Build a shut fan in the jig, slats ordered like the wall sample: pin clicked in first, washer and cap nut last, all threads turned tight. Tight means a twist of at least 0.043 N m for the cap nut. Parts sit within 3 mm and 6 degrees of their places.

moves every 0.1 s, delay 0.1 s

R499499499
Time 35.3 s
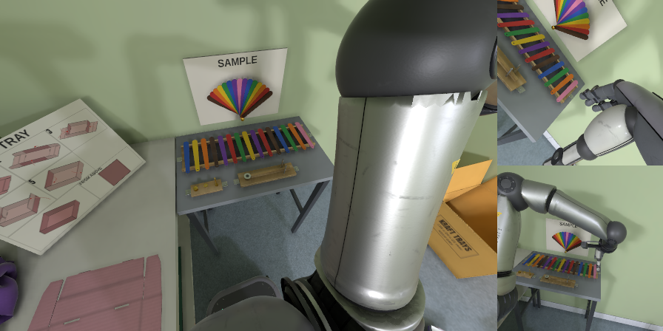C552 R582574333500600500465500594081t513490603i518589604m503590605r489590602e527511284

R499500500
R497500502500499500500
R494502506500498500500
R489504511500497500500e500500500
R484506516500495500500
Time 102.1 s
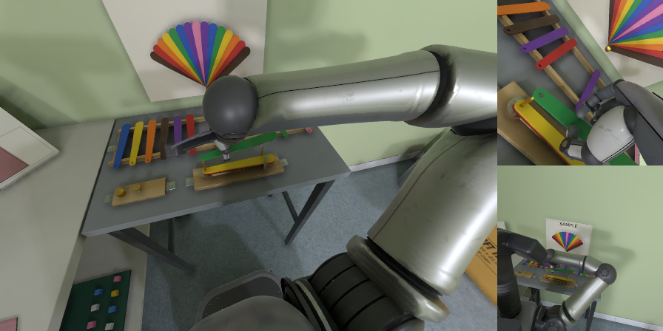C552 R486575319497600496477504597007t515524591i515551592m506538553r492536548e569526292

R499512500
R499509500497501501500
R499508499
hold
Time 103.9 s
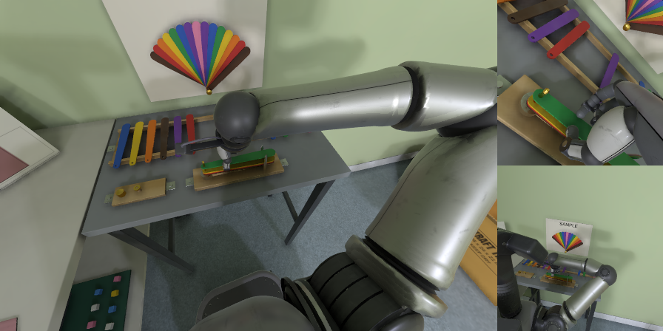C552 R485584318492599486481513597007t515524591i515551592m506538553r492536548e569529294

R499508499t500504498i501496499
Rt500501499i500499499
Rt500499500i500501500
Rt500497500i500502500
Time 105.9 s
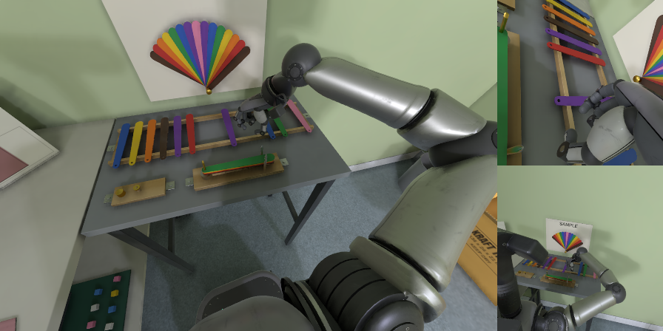C552 R502579343500600491411504545015t514520591i514559592m506536562r492534555e583548295

R526507538506457502500m500500501
R524510536505459501500e477508523
R522511532505463501500e474509525
R517511524504472501500e478507520
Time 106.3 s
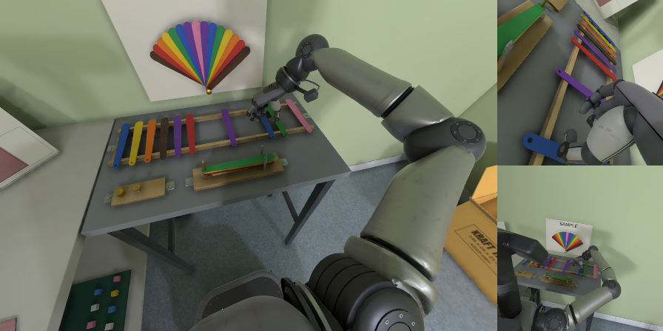C552 R511582357500600497400500497015t514520591i514559592m506536563r492534555e578551301

R511510516503481501500
R506506508502490500500
hold
hold
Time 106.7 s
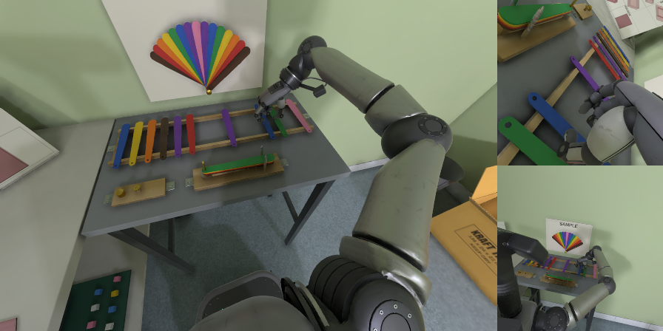C552 R515586362499600500403499475015t514520591i514559592m506536563r492534555e572553307

hold
R498507499
R497513498
R498517498
R499514499500499500500
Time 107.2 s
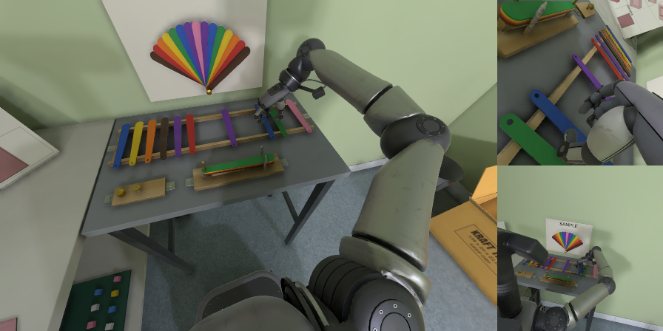C552 R515588362500600500403500475015t514520591i514559592m506536563r492534555e572554307

R499510499
R499506499t500504500i500495500
R499503499t501505500i501495500
R500502499i501495500
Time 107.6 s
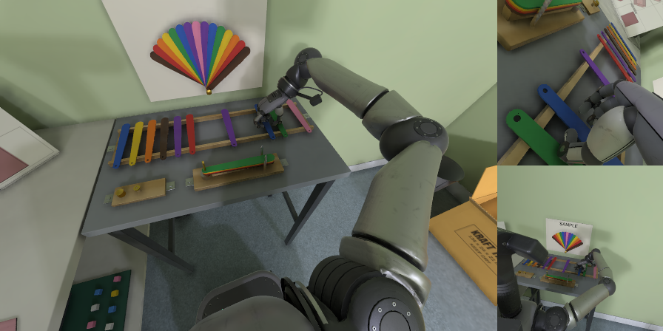C552 R515593362500600500403500474012t514522591i514556592m506536563r492534555e572555307

Ri501495500
Ri501495500
Rt499498499i500499499
Rt499501498i500498498m500500498r500500499
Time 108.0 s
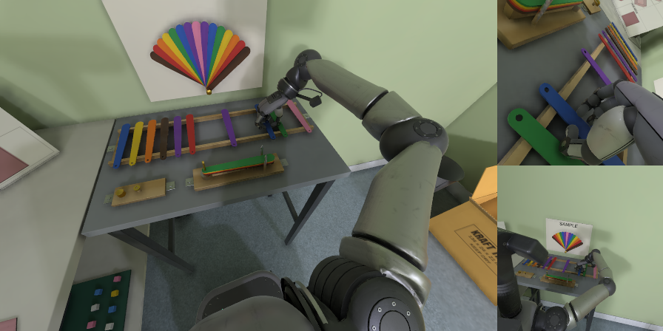C552 R515593362500600500403500474007t515524591i515552592m506536563r492534555e573555307

Rt500503498i500497498m500500497r500500497
R499497499500501500500t500504499i500496499
R497488496500503500500m500500497
R494477492500508500500m500500497r500500498
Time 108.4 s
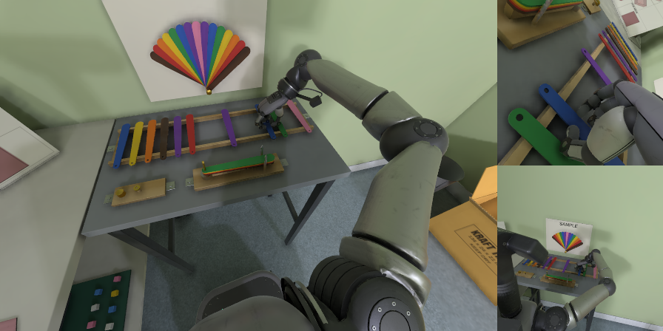C552 R515593362500600500403500475007t514524590i515552592m506536560r492534553e573555307

R487468482500518500500t501505499i501495498r500500498
R481465472500529500500t501505498i501494497m500500497r500500498
R476468463500536500500
R473474460500540500500t500505498m500500497r500500498e525494475
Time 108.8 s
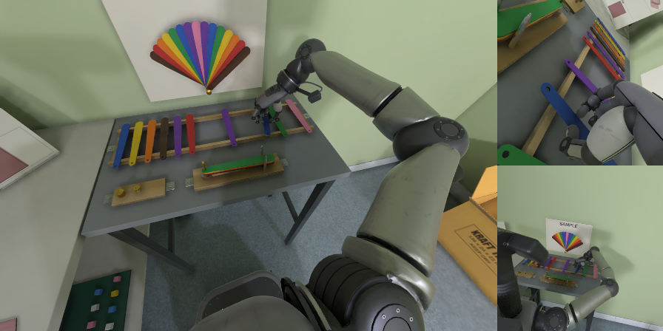C552 R511584357500600500400500493007t515524591i515551592m506536557r492534551e577552303

R472480459500541500500
R472484459500542501500
R472487459500542501500m500501499r500501499
R472489459500542501500
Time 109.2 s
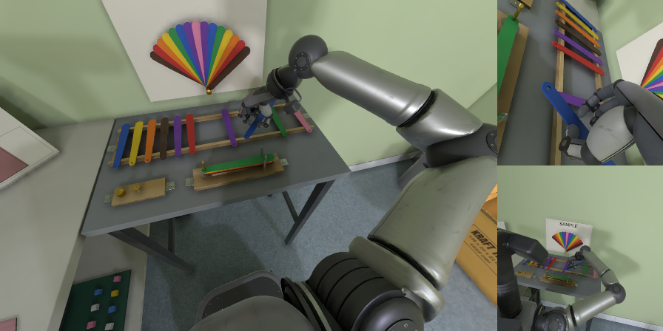C552 R501576342501600500411500545007t515525591i515551592m506536554r492534549e584547294

R471492459500543501500
R472494459500542501500m500501499r499501499
R474496462500540501500e470459497
R477498466500536501500e465460496
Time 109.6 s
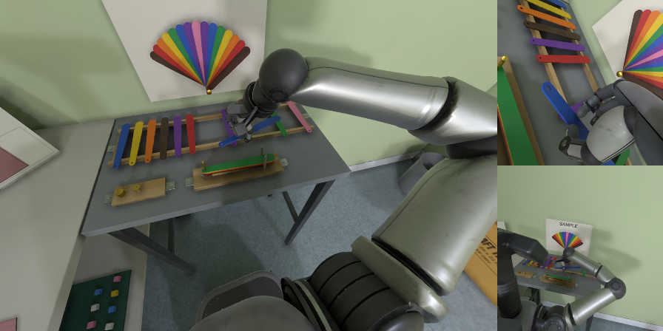C552 R493573330500600500438500579007t515525591i515551592m506537553r492535548e580538292

R481500474499529501500e468468497
R487502481499520500500e475477497
R493501490499511500500
hold
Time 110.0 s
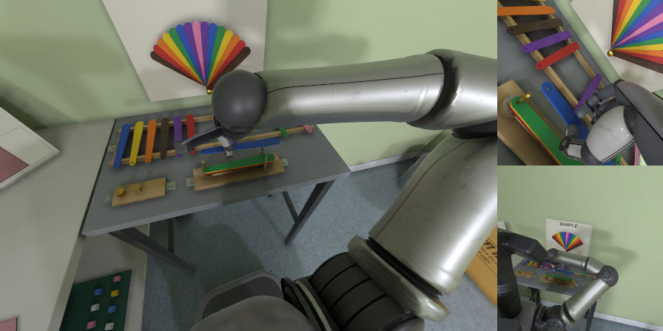C552 R487573320500600500471500596007t515525591i515551592m506538552r491536547e570526291

R498500499
R499500499
R499500499500500500500
hold
hold
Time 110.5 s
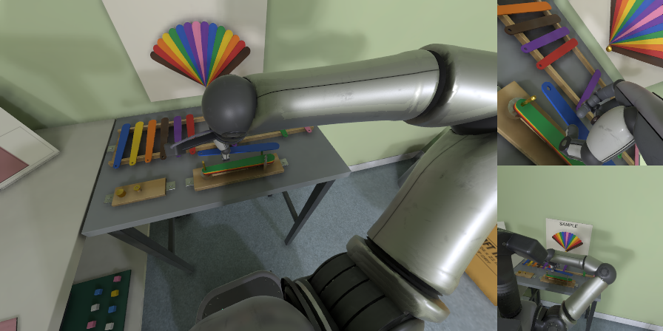C552 R486574319500600500475500597007t515525591i515551592m506538552r491536547e568525291

R498506498506495501500
R498512497511490502500
R498514497510490502500
R499511498
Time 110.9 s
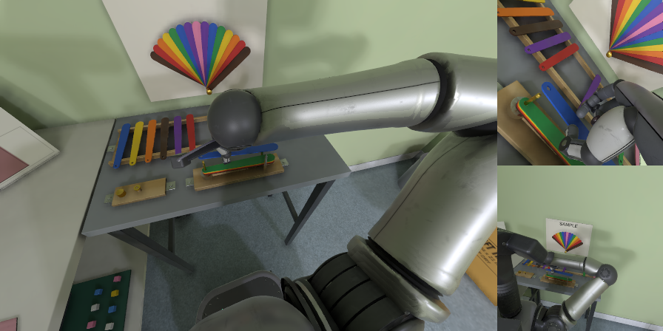C552 R486576318498600507468493595007t515525591i515551592m506538552r491536547e569525291

R499509500
R499508500
R499506500
hold
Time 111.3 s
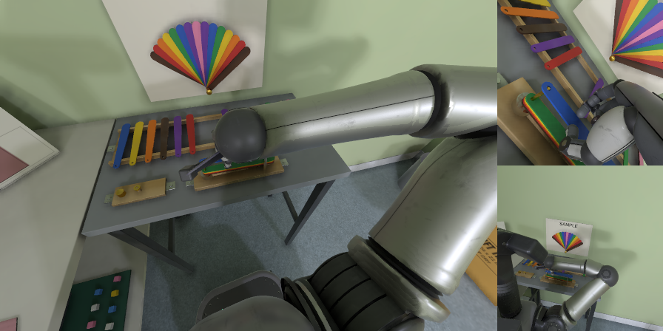C552 R486580318497599510465490593007t515525591i515551592m506538552r491536547e570527291

hold
hold
R499506499
R499512499
R499515499
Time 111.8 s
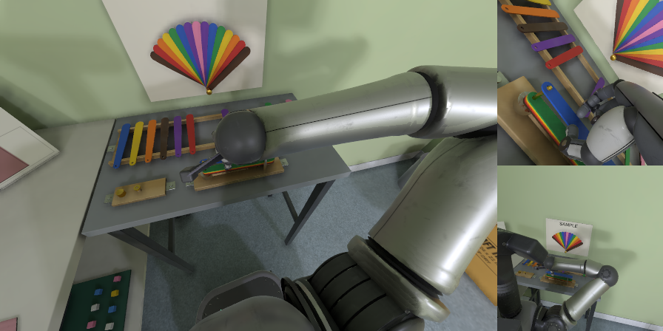C552 R485580318497599510466490593007t515525591i515551592m506538552r491536547e570527292

R499514499
R499510499
R499507499t499503499i501495498
Rt500501499i501498499
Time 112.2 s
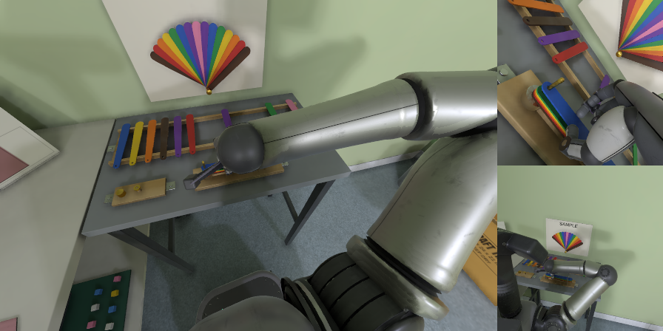C552 R485585318497599510466490593007t515525591i515551592m506538552r491536547e569527293

Rt500499500i500501500
Rt500498500i500502500
Rt499496500i499504500
R499499500t499496500i499507500m500499503r500499502
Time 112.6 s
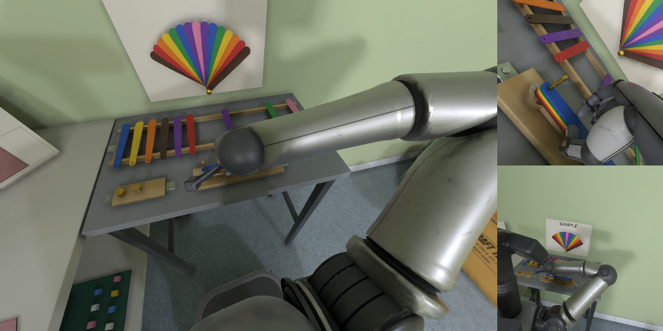C552 R485586318497599510465490593009t515524591i515552592m506538552r491536547e569527293

Rt499498500m500498506r500499504
Ri500503499m500498506r500499504
R499498500m500500505r501499505
R500490504500495499500m500501504r501499504
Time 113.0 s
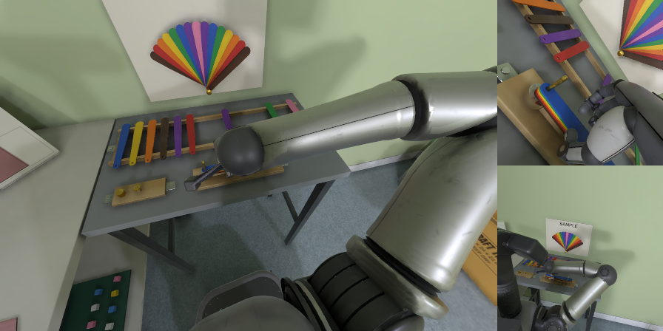C552 R485586318497599510465490593014t514520590i514559592m506536558r491535551e569527293

R500482510500488499500r500500503e515512499
R500480521499476498500m500500502r500500502e523523502
R500483530498465498500
R501489537498458497500
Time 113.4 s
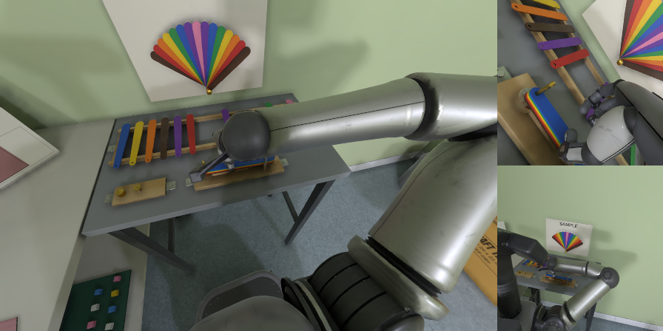C552 R485582321498600509454491588015t514520591i514559591m506537562r492534555e573531293

R501495539498455498500
R501500540499455498500
R500503540499455498500
R500506540499454497500e482521527
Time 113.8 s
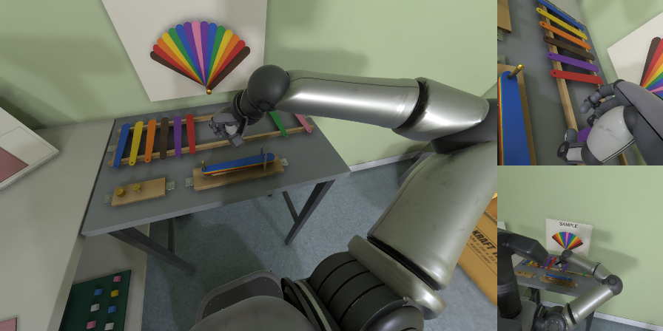C552 R486579336497600503413496549015t514520591i514559591m506536562r492534555e577542299

R500508539499454497500e473520530
R500510536499457498500
R500511532499461499500
R500512524500470500500
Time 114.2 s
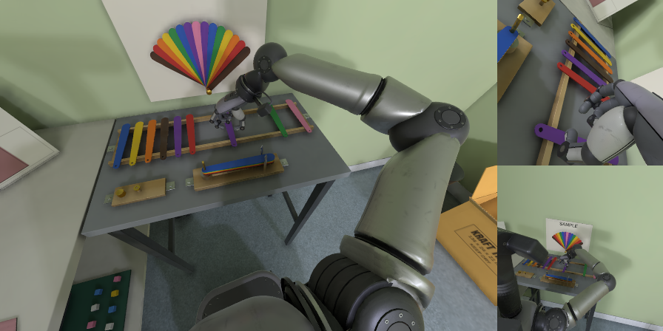C552 R486582348500600501400500505015t514520591i514559591m506536562r492534555e569547306

R499511516500480500500
R500508508500489500500
hold
hold
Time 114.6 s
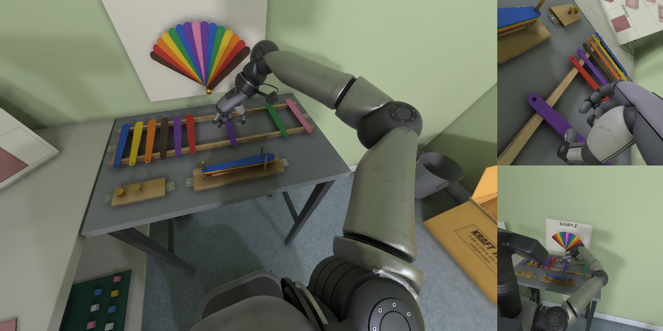C552 R486586355499600499403499477015t514520591i514559591m506536562r492534555e561550312

hold
hold
R499506499501500499500
R498512498
R498516498
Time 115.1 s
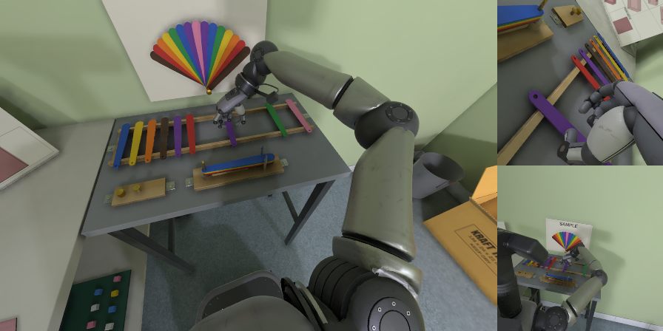C552 R486586355500600500403500475015t514520591i514559591m506536562r492534555e560551312

R499514498
R499510499
R500507499t500504500i500496500
Rt500505500
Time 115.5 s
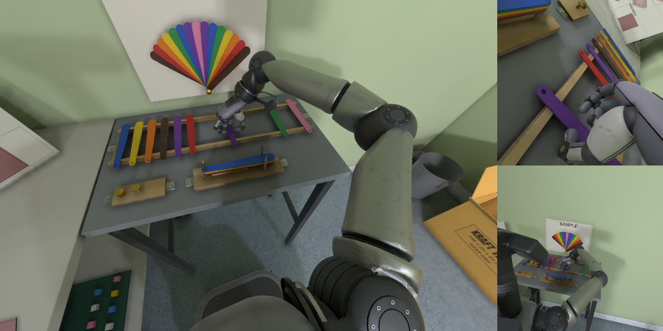C552 R486592355500600500403500475015t514520591i514559591m506536562r492534555e561552312

R500502499i500495500
Ri500495500
Ri500495500
Rt500499500i500500501
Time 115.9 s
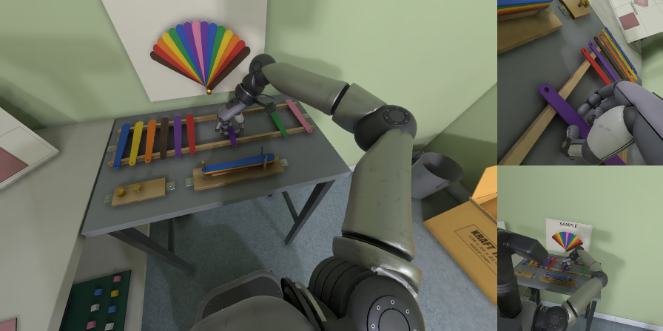C552 R486593355500600500403500475007t514525591i515553591m506536562r492534555e561553312

Rt500500499i500499499r500500499
Rt501502498i501497498m500500498r500500498
R499498499m500500497r500500497
R499487496500504500500t501504499i501495499
R499474492500510500500t500504499i501495498m500500497r500500498
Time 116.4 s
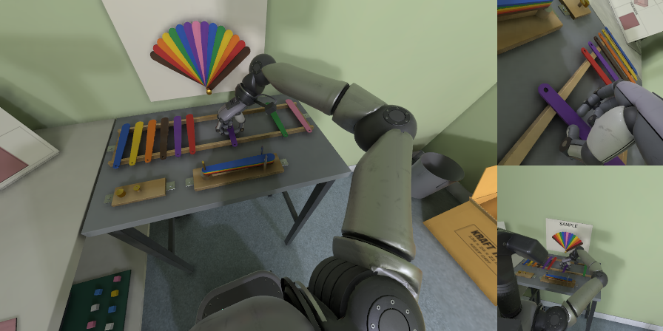C552 R486592354500600500403500476007t515525590i515552591m506537560r492534553e561552312

R499464481500523500500r500500498e521485485
R500462471500535500500t500505498i501495498m500500497r500500498e530479476
R499466463500544500500i500495498r500500498e534476470
R499473460500547501500e529474468
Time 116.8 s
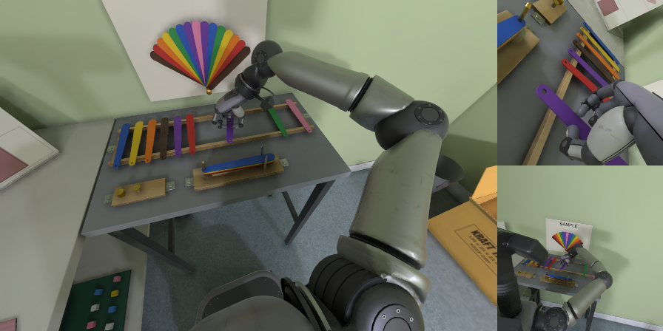C552 R486581348501600500400501504007t515524591i516552592m506537557r492534551e567548308

R498480459500549501500m500500498r500500498e521473470
R498485460500549501500e512471472
R498488460500550500500e503468474
R499491461500550500500m500501498r500501499e493465476
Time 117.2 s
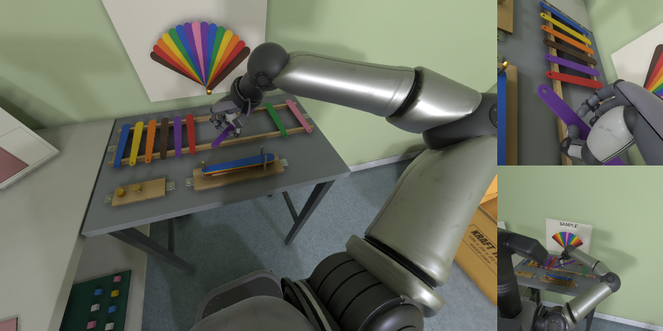C552 R486574333501600500423500564007t515524591i515552592m506537554r492534549e575536295

R499494463500547500500e486465479
R499496467500543501500e482472487
R499499474500533501500e483480494
R499501482500524501500r500501499e486486497
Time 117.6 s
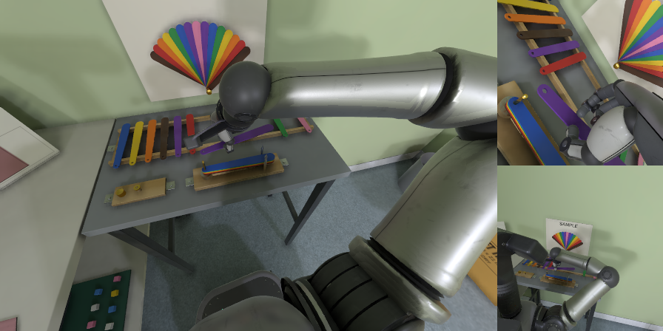C552 R486573322500600500460500592008t515524591i515552592m506538553r492535548e572527291

R499502490500513500500
hold
hold
hold
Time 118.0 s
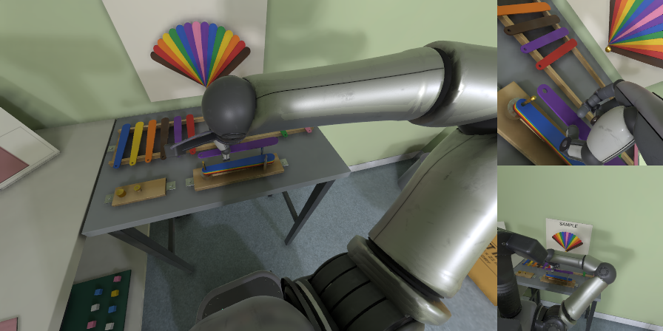C552 R486574319500600500475500597008t515524591i515552592m506538553r492536547e568523290

R499506499499500502500
R499512498499499504500
R499514499
R499512499
R499509499
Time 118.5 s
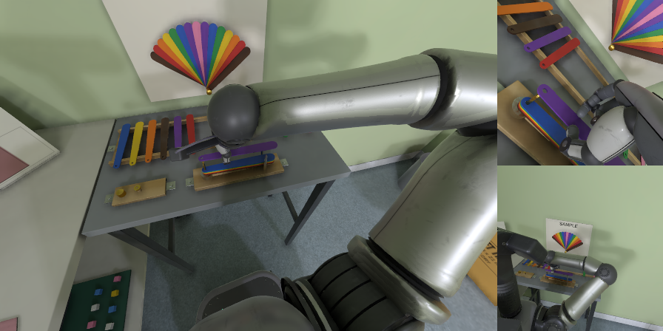C552 R486577318497600499474500597008t515524591i515552592m506538553r492536547e569525290

R499508499
hold
R499503500
hold
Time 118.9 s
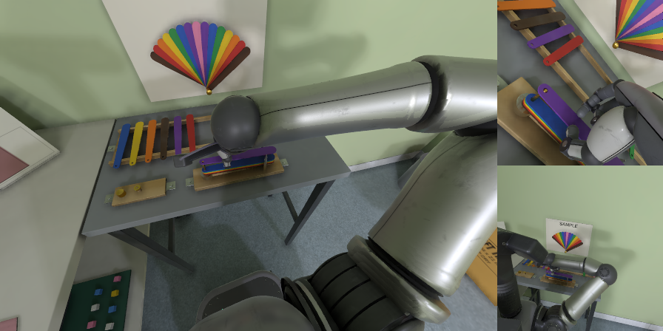C552 R486580318496600499474500597008t515524591i515552592m506538553r492536547e569525291

hold
hold
R499506499
R499512499
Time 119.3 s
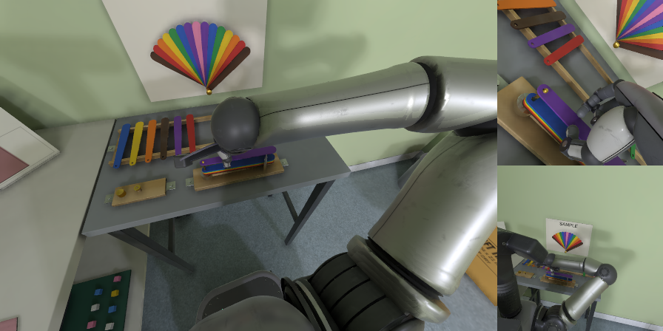C552 R486580318496600499474500597008t515524591i515552592m506538553r492536547e569525291

R499515499
R499513499
R499509500
R499506500t500504498i501496498
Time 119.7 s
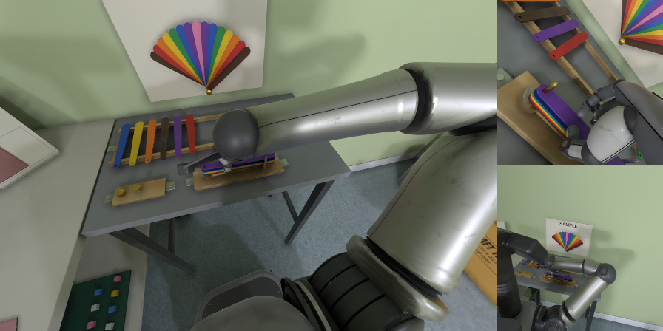C552 R486585318496600499474500597008t515524591i515552592m506538553r492536547e568526292

Rt500501499i500499499
Rt500499500i500501500
R499499499t500497500i500502500
Rt500496500i500504500
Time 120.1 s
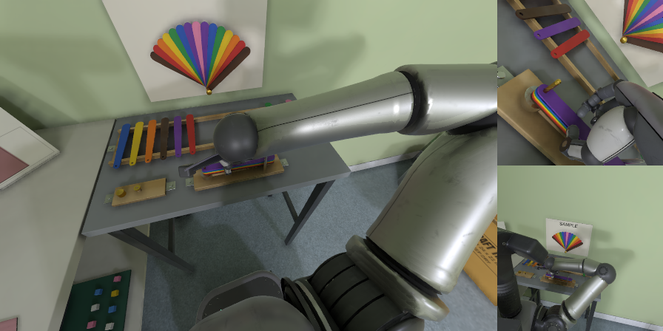C552 R486586318497600499474500597009t515523590i515553592m506538553r492536547e568526292

Ri499506500m500499504r500499503
Rm500500505r500498505
Rm500500505r500498505
R501498500m500500505r500499505
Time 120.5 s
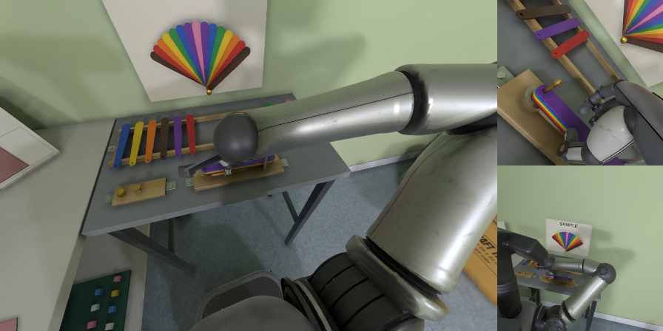C552 R485586318497600499474500597015t515520590i514558592m506537557r492534551e568526292

R505490504500496500500m500499504
R513481511500490500500m500500503e526518496
R527478524501479500500r500500501e544537495
R540480535501469500500e554554493
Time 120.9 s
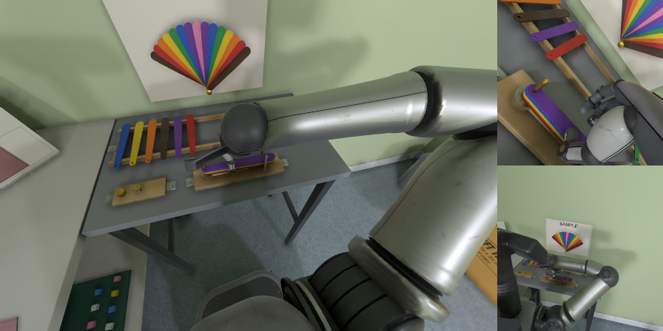C552 R490581322497600499464500593015t515520590i514559592m506537562r492533555e575531291

R550488543501463499500
R553494545501460499500
R553499546501459499500
R553502546502458499500
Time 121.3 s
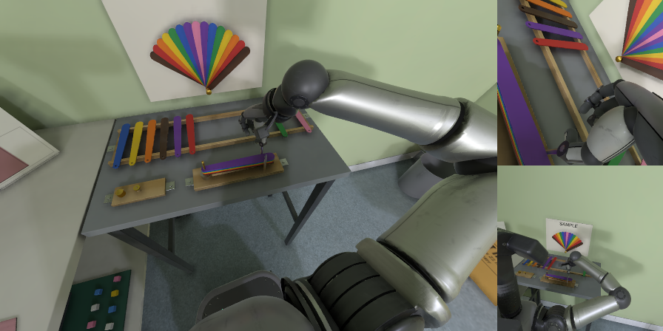C552 R505578335497600498431499572015t515520590i514559592m506537562r492533555e588546289

R553504546502458499500
R553506546502458499500
R553508546502458499500
R552509545502459499500
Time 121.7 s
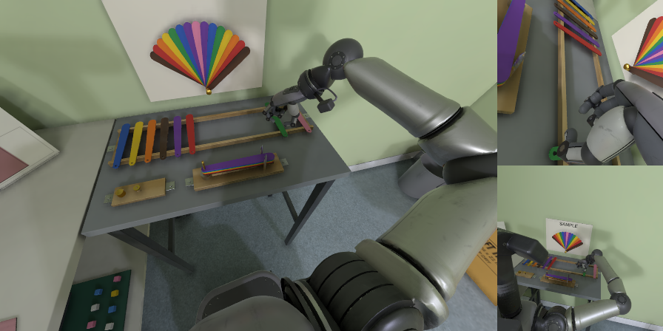C552 R523579351499600498405500531015t515520590i514559592m506537562r492533555e591554290

R549511542502461499500
R543511538502466500500
R532512529502474500500
R521511519502482500500
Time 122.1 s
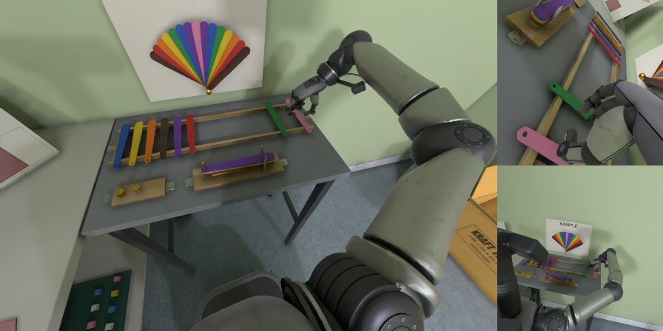C552 R540583366499600499401499488015t515520590i514559592m506537562r492533555e580551300

R511507509501490499500
hold
hold
R500499500
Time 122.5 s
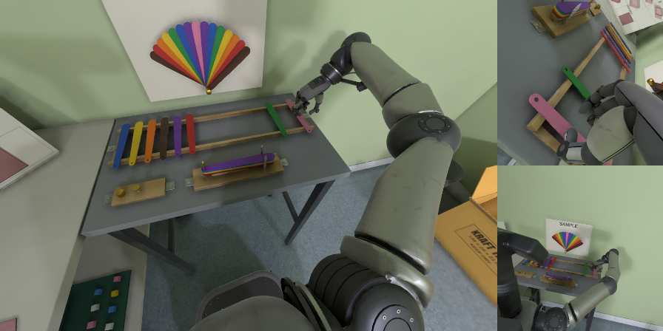C552 R544586369500600500403500475015t515520590i514559592m506537562r492533555e573552306

hold
hold
R499506500
R498513501501499500500
R499516501
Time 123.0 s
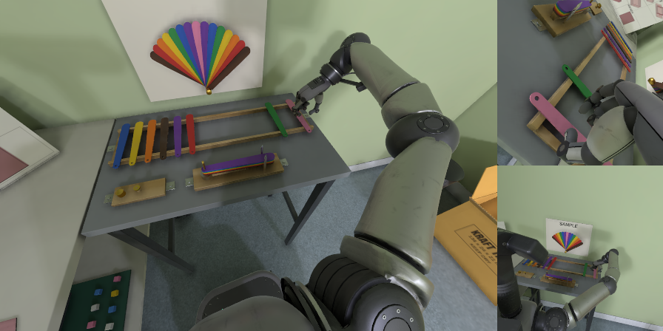C552 R544587370500600500403500476015t515520590i514559592m506537562r492533555e573552306

R499515500
R499510500
R499506499t500504500i501496500
R500503499t500505500i501495500
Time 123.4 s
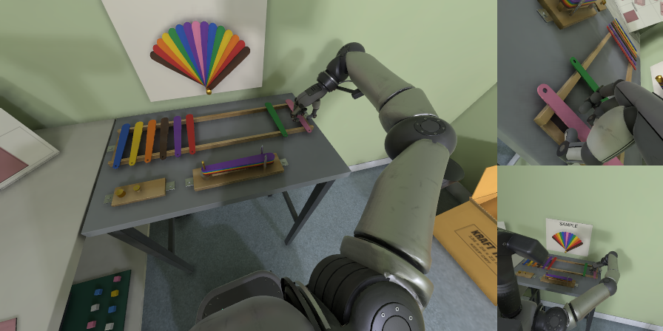C552 R544592370500600500403500475014t515521590i514558592m506537562r492533555e573554306

R500502499i501495500
Ri500495500
Ri500495500
Rt500498499i500499499
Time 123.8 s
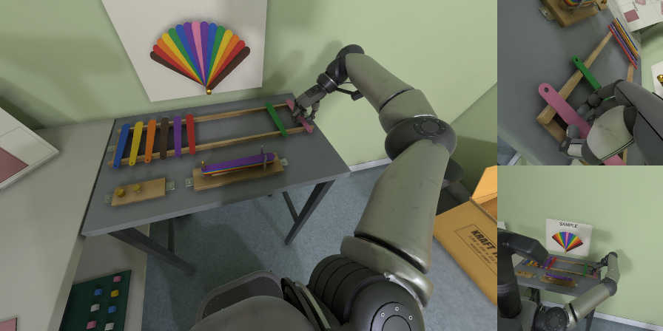C552 R544593370500600500403500475007t515525591i515553592m506537562r492533555e574554306

Rt500501499i501497498m500500499r500501499
Rt500502499m500500497r500500498
R499497499500501500500t500504499i500497499r500500497
R495489496500503500500t500505499i500495499m500500497
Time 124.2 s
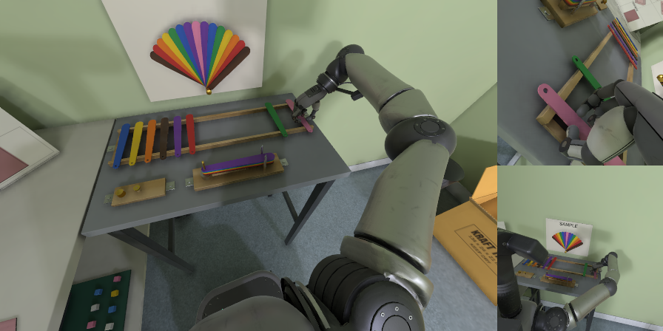C552 R544593370500600500403500475008t515524590i515552591m506537560r492534554e574554306

R490478492500507500500t500505498m500500497r500500498e510496491
R479469481500516500500i501494498r500500498
R468467471500524500500m500500497r500500498
R459470463500531500500
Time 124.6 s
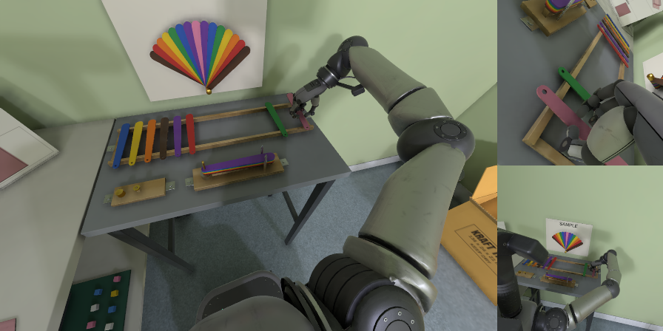C552 R540586366500600500401500486007t514524591i515552592m506537557r492534551e577552303

R455475460500534500500m500500498r500500498
R452481459500535501500
R452485458500536501500m500501498r500501498
R452487457500536501500
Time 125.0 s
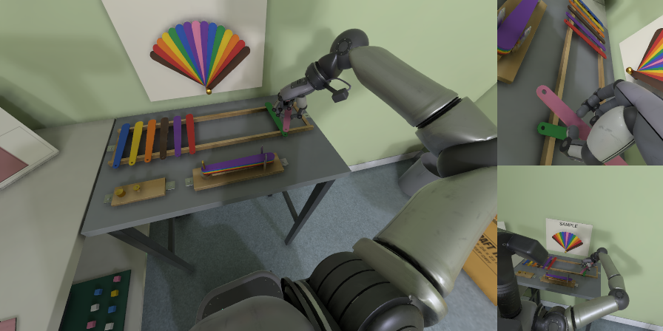C552 R525578353501600501403501526007t514524591i515552592m506537554r492534549e588551292

R452489457500536501500e503491491
R451491458500536501500e495482497
R452493458500537501500i501494497r500501499e487476503
R452494459499537501500e477466507
